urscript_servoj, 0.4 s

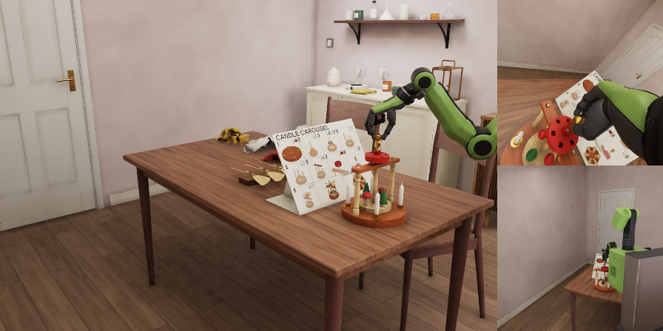R joints 43 9 100 -100 9, 639 -232 287, 10 -3 -99, 97 -21 10, 15, tips 15 31 124, 23 60 126, 5 62 125, -10 43 56. Torso joints 698. Base. Camera 947 1341 672, 8 -95 -30, -100 -7 -2
servoj([0.7448, 0.1521, 1.7414, -1.7530, 0.1493])
rq_move(216)
set_thumb([0.015, 0.031, 0.124])
set_index([0.023, 0.060, 0.126])
set_middle([0.005, 0.062, 0.125])
set_ring([-0.010, 0.043, 0.056])
set_torso([0.698])
set_base([0.000, 0.000, 0.0000])

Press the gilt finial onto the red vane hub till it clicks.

servoj([0.7247, 0.1530, 1.7430, -1.7348, 0.1531])
rq_move(255)
set_thumb([0.018, 0.054, 0.116])
set_index([0.021, 0.048, 0.121])
set_middle([0.005, 0.051, 0.121])
set_base([0.000, 0.000, 0.0002])
